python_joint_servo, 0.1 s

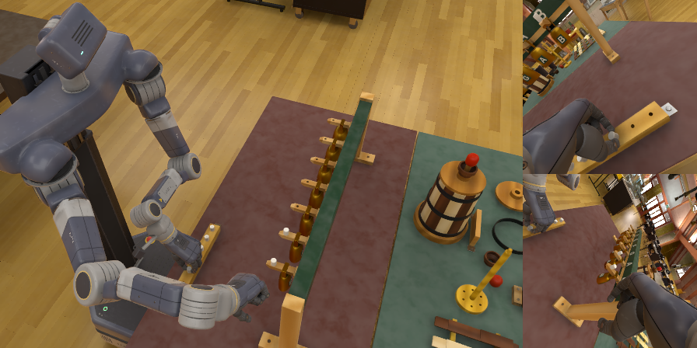R joints 35 85 -40 39 85 -100 -94, 638 -301 305, 34 1 -94, -3 100 0, 18, tips 15 24 125, 15 70 125, 6 43 74, -10 40 66, -22 39 60. L joints -30 30 -48 87 -14 -98 72, 364 -141 46, 0 0 -100, -100 0 0, 3, tips 15 -34 125, 15 -60 126, 6 -43 74, -10 -40 66, -21 -39 59. Torso joints 541. Base. Camera 815 -703 1256, -24 62 -75, 93 36 0
right.servo_j([0.604, 1.483, -0.693, 0.683, 1.480, -1.740, -1.649])
right.gripper.move(0.018)
right.move_thumb(0.015, 0.024, 0.125)
right.move_index(0.015, 0.070, 0.125)
right.move_middle(0.006, 0.043, 0.074)
right.move_ring(-0.010, 0.040, 0.066)
right.move_little(-0.022, 0.039, 0.060)
left.servo_j([-0.518, 0.532, -0.831, 1.526, -0.241, -1.714, 1.253])
left.gripper.move(0.003)
left.move_thumb(0.015, -0.034, 0.125)
left.move_index(0.015, -0.060, 0.126)
left.move_middle(0.006, -0.043, 0.074)
left.move_ring(-0.010, -0.040, 0.066)
left.move_little(-0.021, -0.039, 0.059)
torso.move(0.541)
base.move(0.000, 0.000, 0.000)

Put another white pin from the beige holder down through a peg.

right.move_thumb(0.016, 0.023, 0.125)
right.move_middle(0.006, 0.044, 0.074)
right.move_ring(-0.010, 0.040, 0.065)
right.move_little(-0.021, 0.039, 0.059)
left.servo_j([-0.523, 0.541, -0.827, 1.535, -0.237, -1.730, 1.248])
left.gripper.move(0.001)
left.move_thumb(0.016, -0.044, 0.122)
left.move_index(0.016, -0.052, 0.123)
left.move_middle(0.006, -0.043, 0.071)
left.move_ring(-0.010, -0.040, 0.063)
left.move_little(-0.021, -0.039, 0.056)
